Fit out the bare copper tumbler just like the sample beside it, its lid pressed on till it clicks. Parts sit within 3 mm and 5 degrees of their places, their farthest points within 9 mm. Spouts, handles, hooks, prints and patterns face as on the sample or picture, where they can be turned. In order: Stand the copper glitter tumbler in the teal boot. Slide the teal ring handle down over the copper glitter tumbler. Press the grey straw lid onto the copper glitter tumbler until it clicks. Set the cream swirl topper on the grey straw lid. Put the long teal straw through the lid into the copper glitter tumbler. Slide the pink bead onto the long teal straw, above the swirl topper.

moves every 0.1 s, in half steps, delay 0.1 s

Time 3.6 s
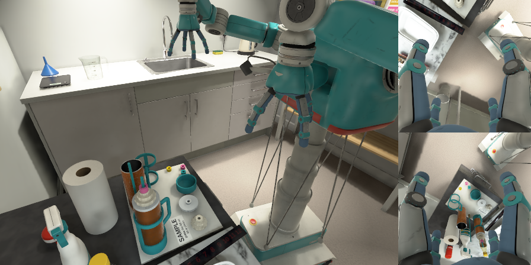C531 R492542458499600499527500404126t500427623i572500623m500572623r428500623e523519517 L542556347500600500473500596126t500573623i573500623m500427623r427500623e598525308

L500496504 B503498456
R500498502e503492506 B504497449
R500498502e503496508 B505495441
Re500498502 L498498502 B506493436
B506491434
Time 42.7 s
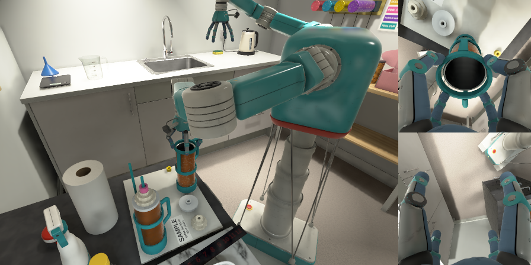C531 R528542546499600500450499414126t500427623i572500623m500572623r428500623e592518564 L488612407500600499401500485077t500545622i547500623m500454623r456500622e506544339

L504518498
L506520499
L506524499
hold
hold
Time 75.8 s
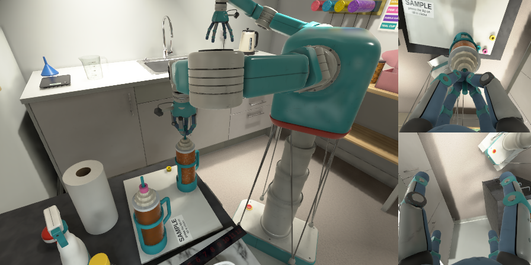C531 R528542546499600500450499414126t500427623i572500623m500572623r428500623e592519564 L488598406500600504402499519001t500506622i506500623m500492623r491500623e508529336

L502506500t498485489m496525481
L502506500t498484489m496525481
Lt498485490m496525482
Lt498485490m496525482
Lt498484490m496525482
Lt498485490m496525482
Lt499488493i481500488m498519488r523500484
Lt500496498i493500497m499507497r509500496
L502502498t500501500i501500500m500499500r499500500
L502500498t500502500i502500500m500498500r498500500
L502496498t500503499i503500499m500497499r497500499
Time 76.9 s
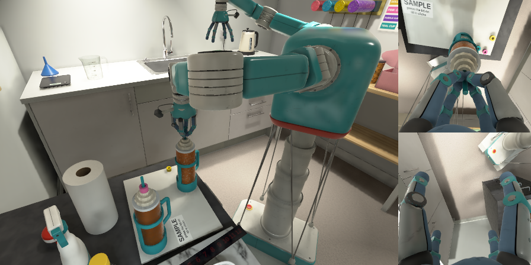C531 R528542546499600500450499414126t500427623i572500623m500572623r428500623e592519564 L488599407500600504402499519004t500508623i507500623m500490623r489500624e508529336

L502480500498502500500t500504499i504500499m500496499r497500499
L500462502498504500500t500513500i515500500m500487500r488500499
L499444510496514500500t500520501i522500501m500480501r481500500
L497438523492524501500t500522501i523500501m500479501r479500500
L493464545490532501500
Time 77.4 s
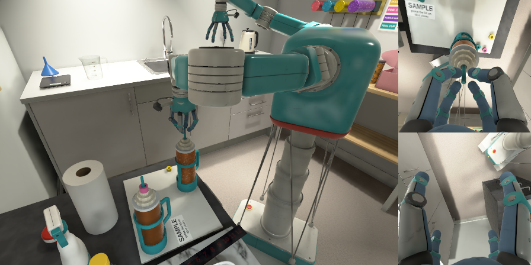C531 R528542546499600500450500414126t500427623i572500623m500572623r428500623e592519564 L487592407500600503403500523026t500520622i518500623m500480623r480500623e507527337

L491498561490536499500i509500500r492500500
L490534570490536499500
L488558570490536499500
L491576563492530499500
L494586551494522499500
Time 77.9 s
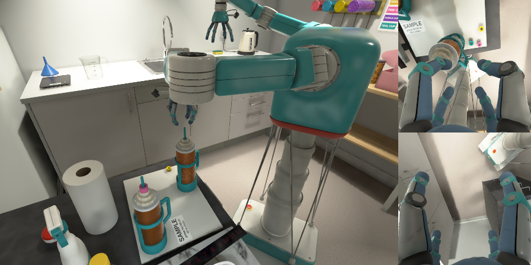C531 R528542546499600500450500414126t500427623i572500623m500572623r428500623e592519564 L485595423500600493415504553056t500535623i534500623m500465623r466500623e496535356

L496592537
L497596527
L498596516500500502500
L501590510
L500570504
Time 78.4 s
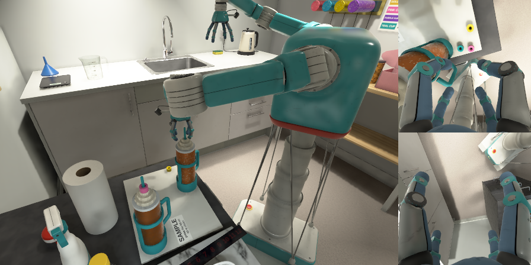C531 R528542546499600500450499414126t500427623i572500623m500572623r428500623e592519564 L483623433500599489421507561056t500535623i535500623m500465623r466500623e494553370

L502546502
L502522500
hold
hold
hold
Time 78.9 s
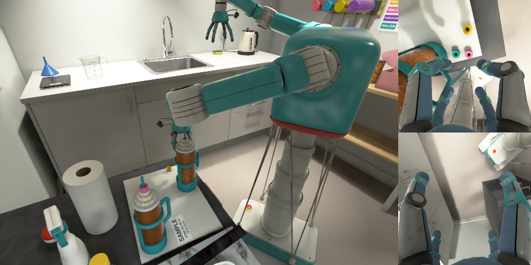C531 R528542546499600500450499414126t500427623i572500623m500572623r428500623e592519564 L483632434500599489421506561056t500535623i535500623m500465623r466500623e494556371

Le496482502
Le491462509
L502496500e488450517
Le489448523
Le491450525
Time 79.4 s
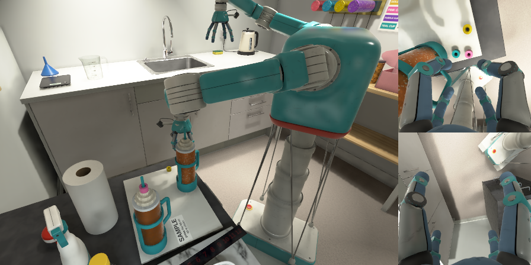C531 R528542546499600500450500414126t500427623i572500623m500572623r428500623e592519564 L483632434499599489421506561056t500535623i535500623m500465623r466500623e492547375

Le493452527
L502498498e495452527
Le496454535
Le498452534
Re500500500 Le500454538
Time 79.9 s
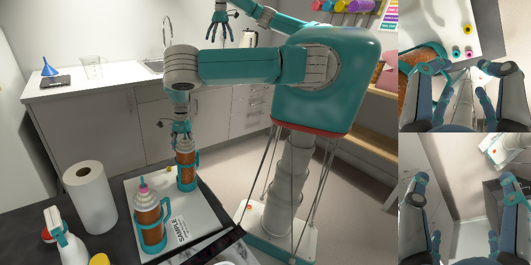C531 R528542546499600500450500414126t500427623i572500623m500572623r428500623e592518564 L483632433500599490421506561056t500535623i535500623m500465623r466500623e491534383

Le503458540
Le504468534
hold
hold
hold
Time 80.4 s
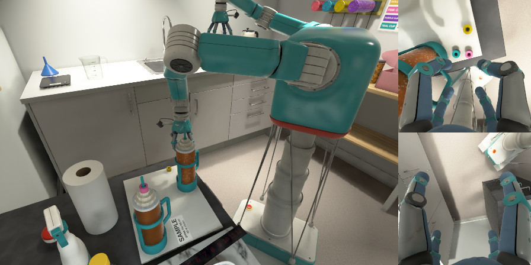C531 R528542546499600500450500414126t500427623i572500623m500572623r428500623e592519564 L483632434500599490421506561056t500535623i535500623m500465623r466500623e491527389

hold
hold
L500518500
L500540500
L500564500
L498574500
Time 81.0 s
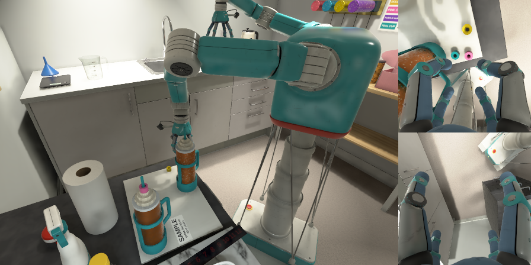C531 R528542546499600500450499414126t500427623i572500623m500572623r428500623e592519564 L483636434500599490421506561056t500535623i535500623m500465623r466500623e491530390

L500568500
L500550500
L500526500
hold
hold
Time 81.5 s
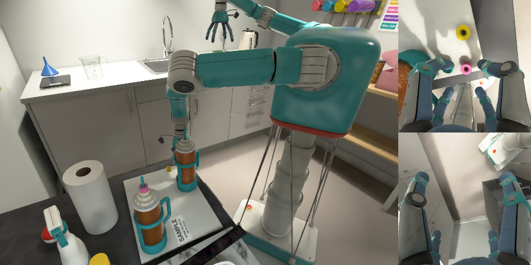C531 R528542546499600500450499414126t500427623i572500623m500572623r428500623e592519564 L482652434500599490421506561056t500535623i535500623m500465623r466500623e492543395

L502496498
L502498498t500496500i495500500m500504500r504500500
L502502498i494500500m500505500e501500508
L502510500t500496500m500505500r504500500
L502516500t500496500i494500500m500505500r504500500
L502522498t500496500i494500500m500505500r504500500
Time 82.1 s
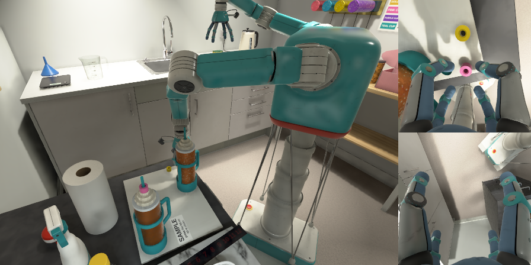C531 R528542546499600500450499414126t500427623i572500623m500572623r428500623e592519564 L482654434499599490421506561048t500531623i529500623m500469623r469500623e492543396

L502522498t500496500i494500500m500505500r504500500
L502516500500500502500t500496500i494500500m500505500r504500500
L502512500t500496500i494500500m500505500r504500500
L500510500t500496500i494500500m500505500r504500500
Lt500496500i494500500m500505500r504500500
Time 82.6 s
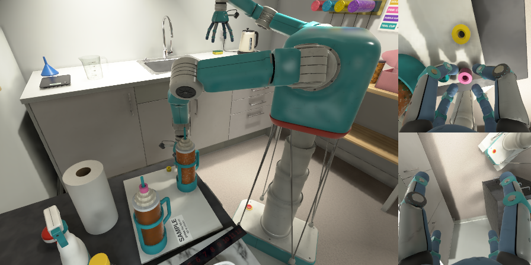C531 R528542546499600500450499414126t500427623i572500623m500572623r428500623e592519564 L482659433499599489421506561034t500524623i521500624m500476623r475500623e493548397

Lt500496500i494500499m500505500r504500500
Lt500496500i494500499m500505500r504500500
Lt500496500i494500500m500505500r504500500
Lt500496500i495500500m500506500r504500500
Lt500496500i495500500m500506500r505500500
